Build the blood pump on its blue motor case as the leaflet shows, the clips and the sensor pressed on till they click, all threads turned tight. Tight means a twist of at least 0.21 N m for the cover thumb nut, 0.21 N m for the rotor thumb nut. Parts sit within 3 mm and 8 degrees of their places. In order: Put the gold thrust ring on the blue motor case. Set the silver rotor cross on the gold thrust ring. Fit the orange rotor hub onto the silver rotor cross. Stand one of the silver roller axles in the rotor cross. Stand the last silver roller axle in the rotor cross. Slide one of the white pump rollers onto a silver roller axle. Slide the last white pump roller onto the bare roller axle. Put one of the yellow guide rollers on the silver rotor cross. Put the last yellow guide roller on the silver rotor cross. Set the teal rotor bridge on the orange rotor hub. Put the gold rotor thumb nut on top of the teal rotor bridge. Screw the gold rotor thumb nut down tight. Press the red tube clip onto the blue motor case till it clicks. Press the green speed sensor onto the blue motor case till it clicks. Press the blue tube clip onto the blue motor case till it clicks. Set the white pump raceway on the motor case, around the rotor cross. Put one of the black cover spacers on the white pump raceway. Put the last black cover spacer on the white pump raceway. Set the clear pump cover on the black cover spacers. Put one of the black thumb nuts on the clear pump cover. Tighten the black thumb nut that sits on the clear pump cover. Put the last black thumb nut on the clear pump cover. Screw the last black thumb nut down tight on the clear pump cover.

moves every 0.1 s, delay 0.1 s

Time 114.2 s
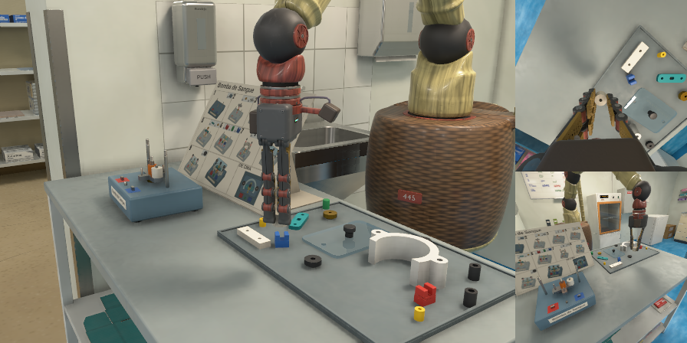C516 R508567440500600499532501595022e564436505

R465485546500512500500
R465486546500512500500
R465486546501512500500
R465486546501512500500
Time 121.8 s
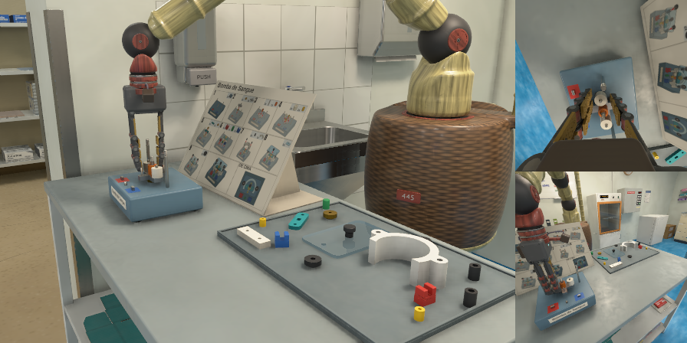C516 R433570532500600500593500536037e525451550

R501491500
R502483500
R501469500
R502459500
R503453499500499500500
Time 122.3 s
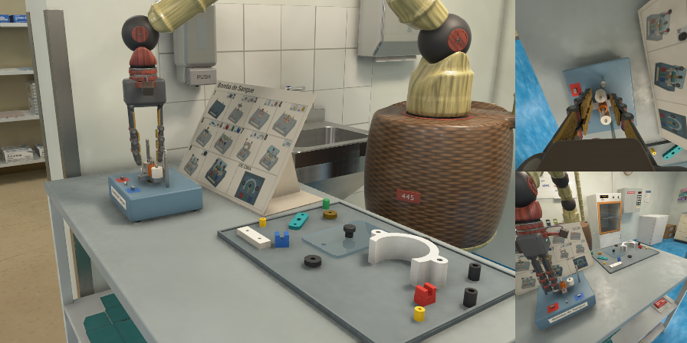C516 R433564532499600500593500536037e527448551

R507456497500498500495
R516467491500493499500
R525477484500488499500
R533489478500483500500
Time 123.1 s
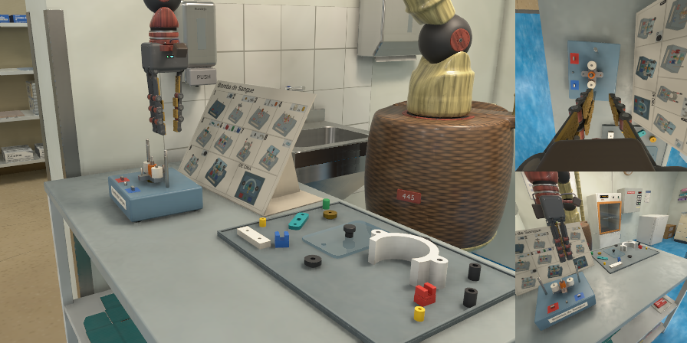C516 R450546521499600500578501562032e542430547

R538512476500480499500
R539513476500480500500
R539512475500481500500
R540512475500481500500
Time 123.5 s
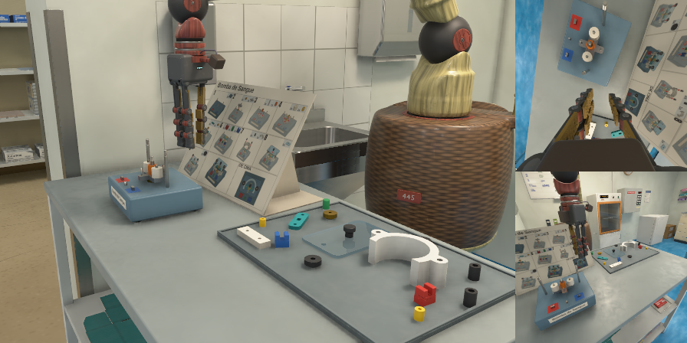C516 R465552511499600500558500581032e549426542

R539512475499480499500
R539513476499480499500
R538513476500481499500
R538515476500481500500
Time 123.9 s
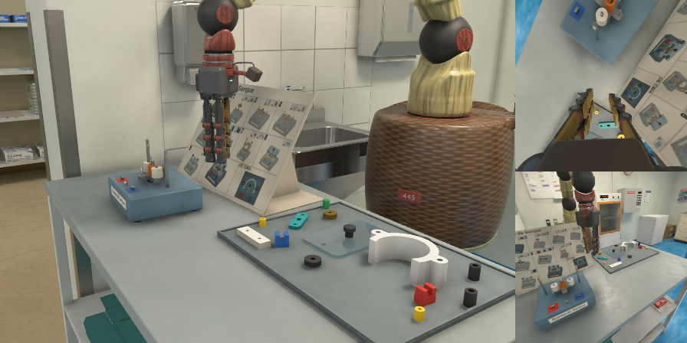C516 R481558501499600500534500594032e555423538

R537518477500480500500
R534522479499481500500
R531526481499483499500
R522527487499488499500
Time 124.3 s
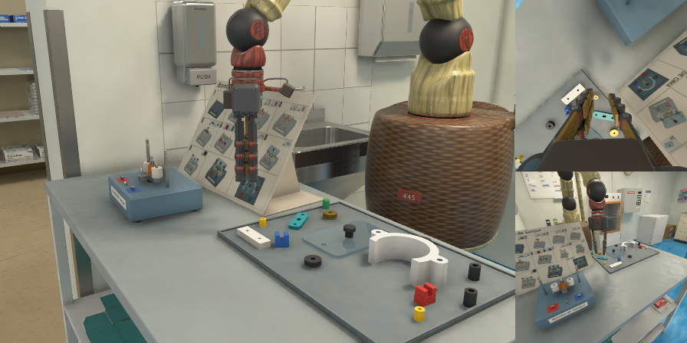C516 R495566491499600500507500600032e560424532

R514526493500493500500
R506520497
R502514499
R501507501
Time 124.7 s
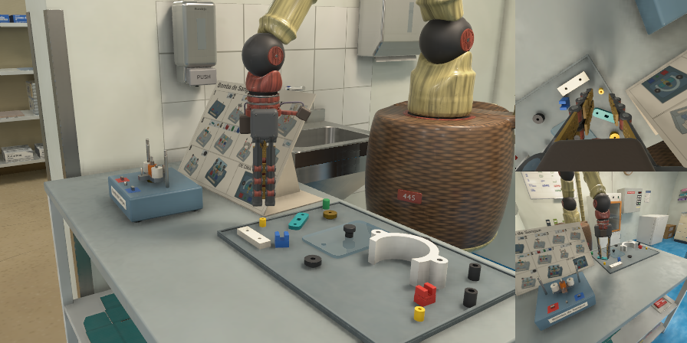C516 R501576487499600500495500600032e559429527

R501503501
R501500501
hold
hold
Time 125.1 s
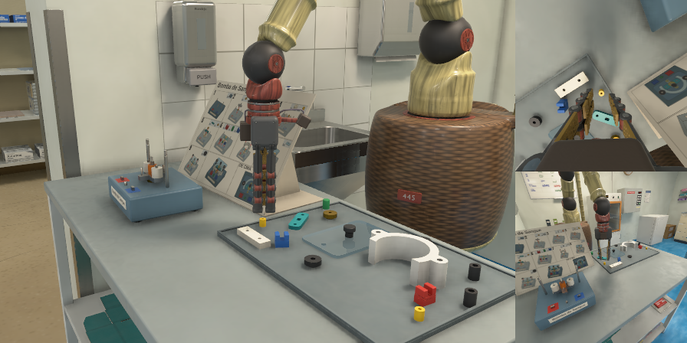C516 R502579487499600500495500600032e558430526

Re492500496
hold
hold
hold
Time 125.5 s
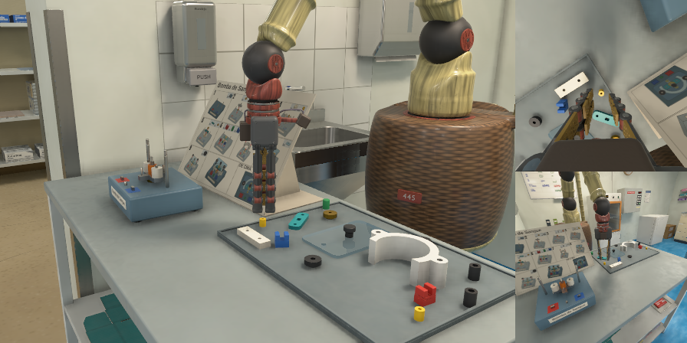C516 R501579487500600500495500600032e557430526

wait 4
R500499501
hold
hold
hold
R501502500
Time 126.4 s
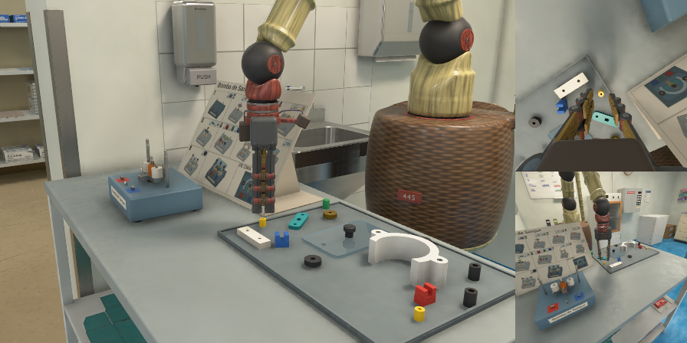C516 R501579487500600500495500600032e557430526

R501507500
R501512501
R500514501
R501512501
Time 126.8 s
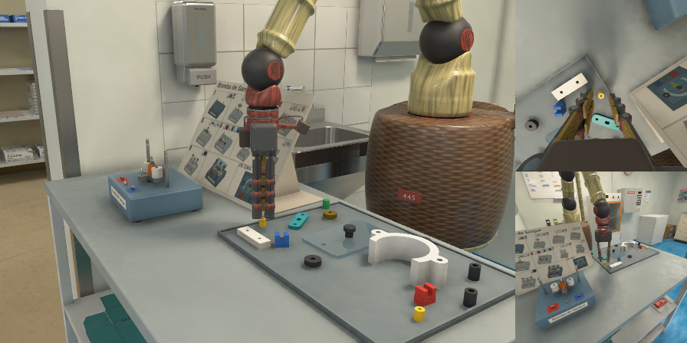C516 R501583487500600500495500600032e556432525

R501508501
R501504500
R501502501
R502501500
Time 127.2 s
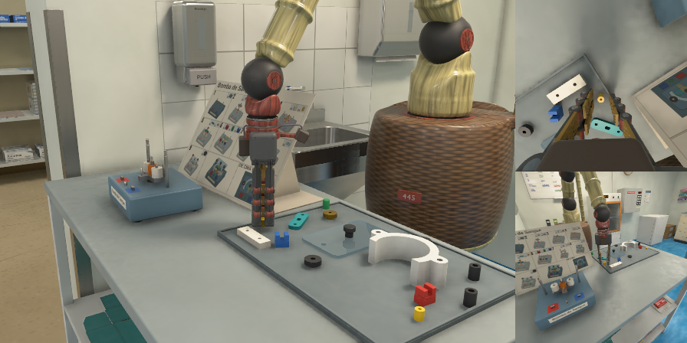C516 R501587487500600500495500600032e554434524

hold
hold
R501498501500500500468
hold
hold
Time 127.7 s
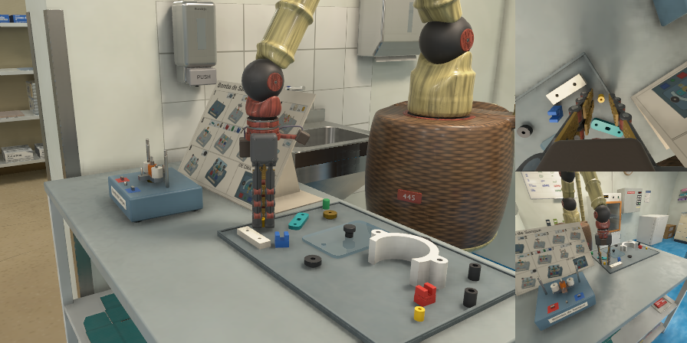C516 R501588487500600500495500600032e554435524

hold
hold
hold
hold
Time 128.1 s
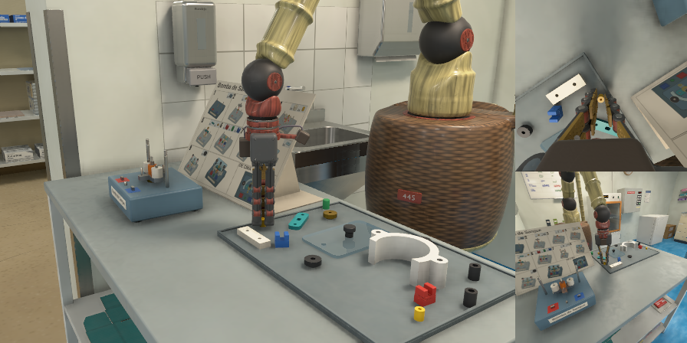C516 R501588487500600500495500600012e554435524

hold
hold
hold
hold
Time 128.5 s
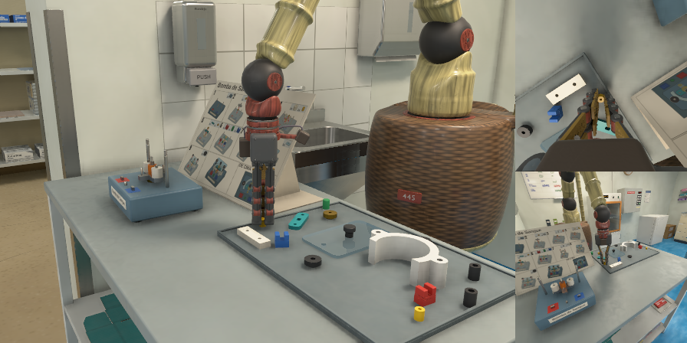C516 R501588487500600500495500600010e554435524

hold
R500492501500499500500
R497486504500498500500
R487478510500494500500
R478474517500488500500
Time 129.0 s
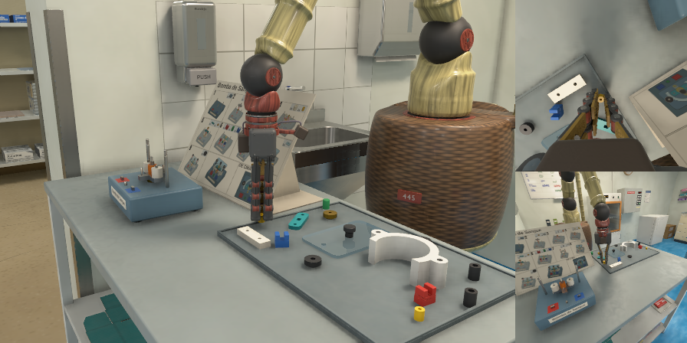C516 R500584488500600500493500600010e555433525

R470472522500484500500
R467475525500481500500
R465477526500480500500
R465477526501480500500
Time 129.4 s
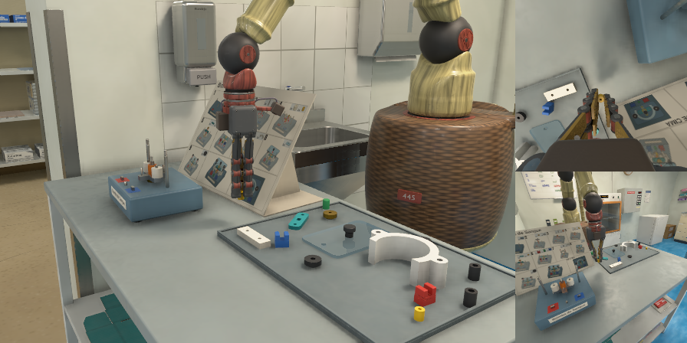C516 R490575496500600499473501596010e553430532

R466478526501480500500
R466477526501480501500
R466478526500480501500
R466477526500480501500
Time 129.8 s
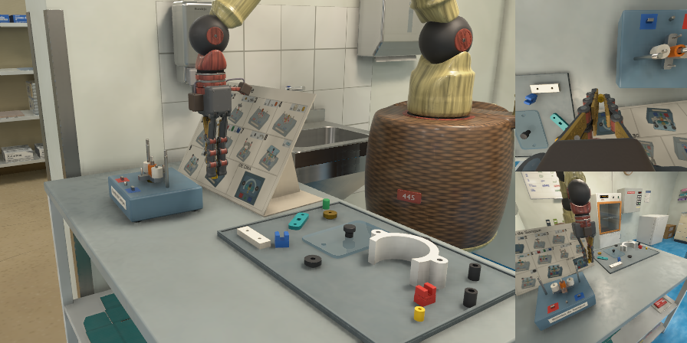C516 R473566508500600500444500583010e548429538

R466478526500480500500
R465478526501480501500
R465481526501480501500
R465482526500481501500
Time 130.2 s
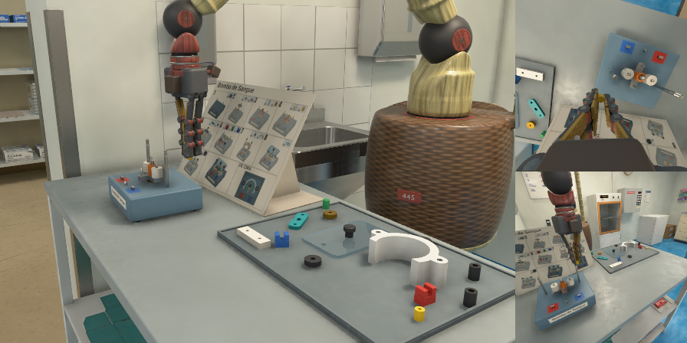C516 R458557518500600500423500564010e543430544

R468488525500482500500
R471495523500484501500
R478506517501489501500
R487514511501495501500
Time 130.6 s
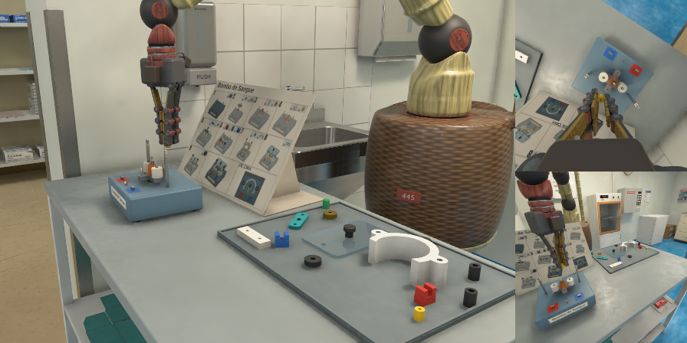C516 R446554527501600500411501545010e536435549

R495517504
R500513501
R502507500
R503503500
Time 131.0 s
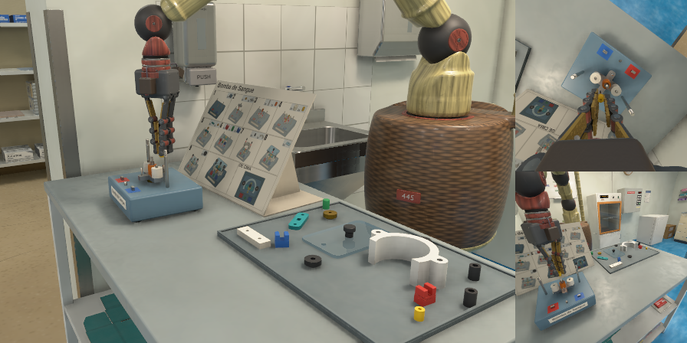C516 R442561530500600501409500541010e532440550

hold
R501499500
hold
hold
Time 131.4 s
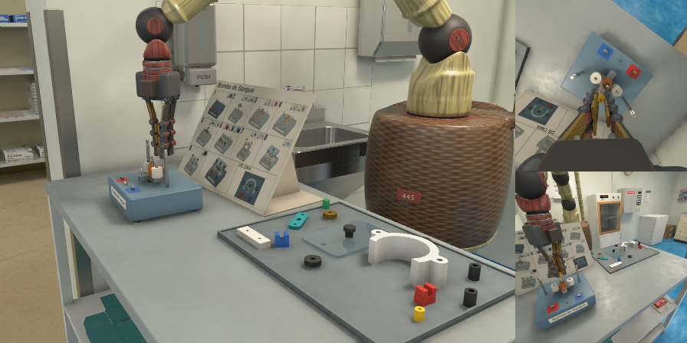C516 R442562530500600501409500541010e532441550

hold
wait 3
R502503500499499500500
R502507500
R502509501
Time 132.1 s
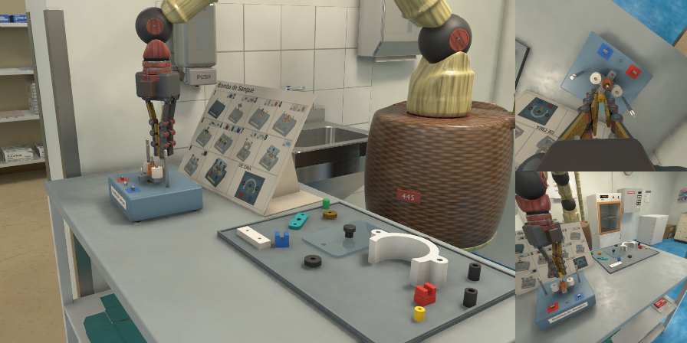C516 R442562530500600501409500541010e532441550

R502506500
R502504500
R502502500
hold
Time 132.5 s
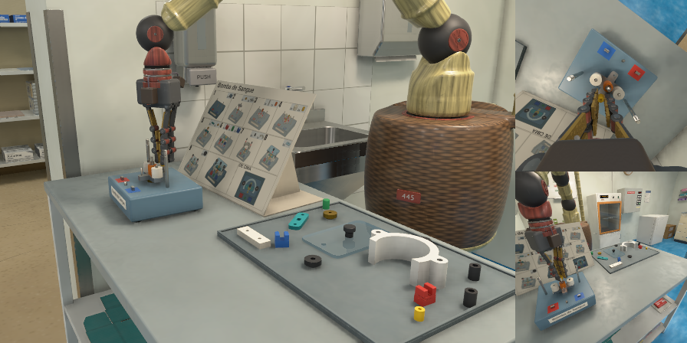C516 R442566530500600500408500540010e531443550

hold
hold
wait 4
R502501500
R502503500
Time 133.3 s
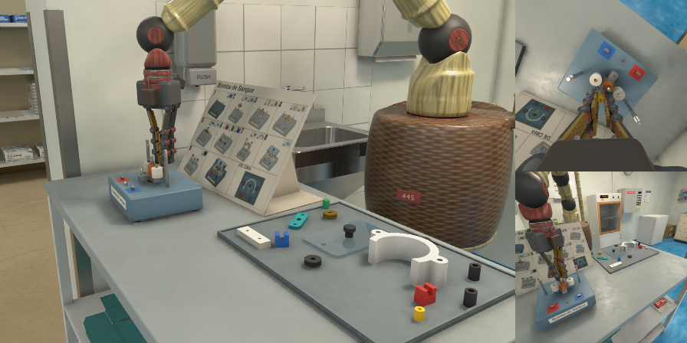C516 R442567530500600500408500540010e531443550

R502505500
R502505500
R502504500
R502502500
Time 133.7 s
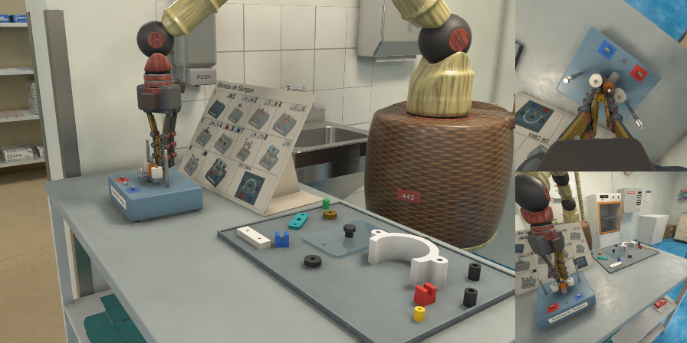C516 R442569530500600500408500540010e530444549

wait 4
R501499501500500500510
hold
hold
hold
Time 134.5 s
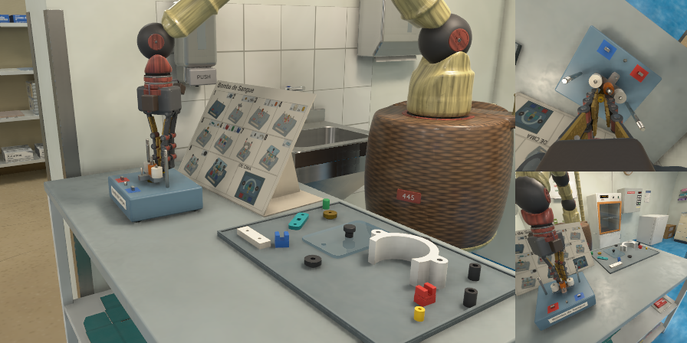C516 R442570530500600500408500540010e530445549

R502498500
hold
R502497500
hold
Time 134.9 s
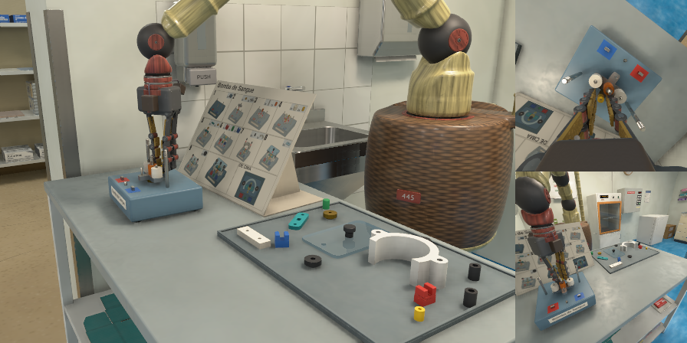C516 R442570530500600500408500540020e530445549

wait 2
R501492500
R501483500
R501469500
R503460499
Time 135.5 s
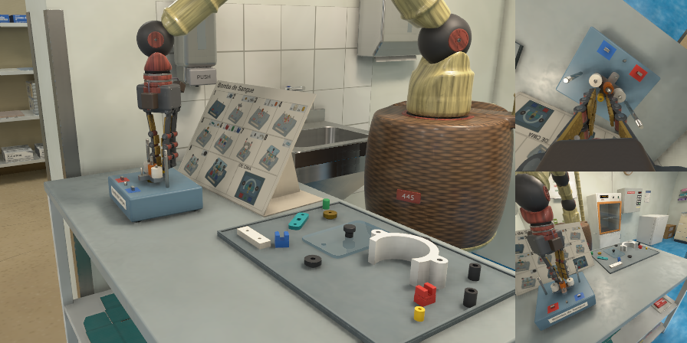C516 R442569530500600500408500540020e530443549

R506457495
R513463488500500500511
R522473477500501500500
R530482467500502500500
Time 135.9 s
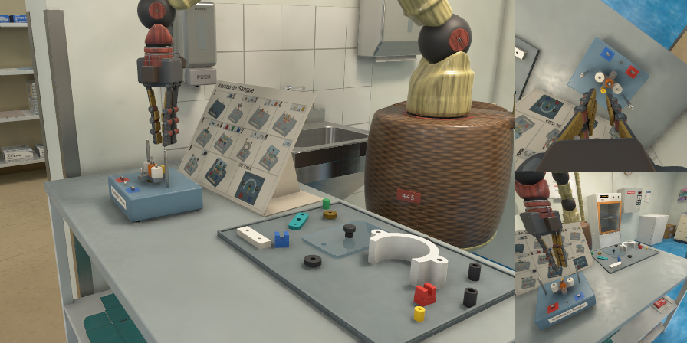C516 R444553528499600500408500540020e536435549

R536493460500502499500
R538499458500502499500
R539505458500502499500
R539507458500503500500
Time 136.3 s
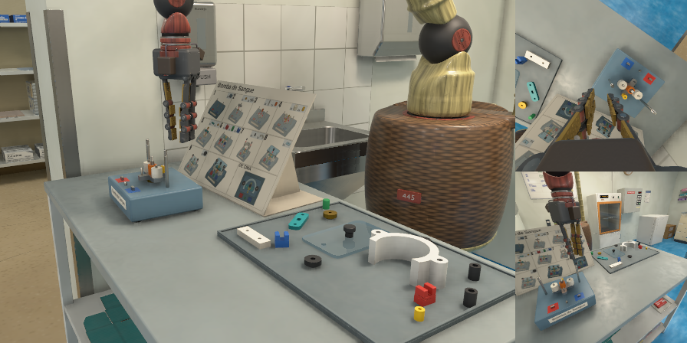C516 R457549512499600500410500543030e545428543

R539508458
R539508458499502500500
R539509459499502499500
R538508458499502499500
